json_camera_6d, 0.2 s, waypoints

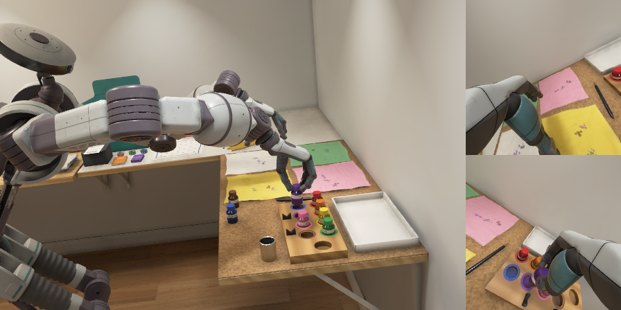R 201 94 1486, 12 93 35, 99 -12 -2, 18, tips 21 36 153, 30 75 155, 6 74 154. L 123 -63 1788, 13 93 34, -97 20 -17, 119, tips 22 14 152, 30 -130 154, 6 -130 154. Base. Camera 759, -13 -93 -34
{"right": {"position": [0.201, 0.094, 1.486], "rotation": [-0.025, -0.351, 0.936, 0.992, -0.123, -0.020], "gripper": 0.018, "thumb": [0.021, 0.036, 0.153], "index": [0.030, 0.075, 0.155], "middle": [0.006, 0.074, 0.154]}, "left": {"position": [0.123, -0.063, 1.788], "rotation": [0.228, 0.311, -0.923, -0.965, 0.195, -0.173], "gripper": 0.119, "thumb": [0.022, 0.014, 0.152], "index": [0.030, -0.130, 0.154], "middle": [0.006, -0.130, 0.154]}, "base": [0.000, 0.000, 0.000]}

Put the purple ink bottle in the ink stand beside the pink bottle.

{"right": {"position": [0.208, 0.111, 1.496], "rotation": [-0.025, -0.353, 0.935, 0.991, -0.129, -0.022], "gripper": 0.003, "thumb": [0.022, 0.047, 0.150], "index": [0.029, 0.067, 0.153], "middle": [0.006, 0.070, 0.153]}, "left": {"position": [0.123, -0.063, 1.787], "rotation": [0.228, 0.311, -0.923, -0.965, 0.195, -0.173], "gripper": 0.119, "thumb": [0.022, 0.014, 0.152], "index": [0.030, -0.130, 0.154], "middle": [0.006, -0.130, 0.154]}, "base": [0.000, 0.000, 0.000]}
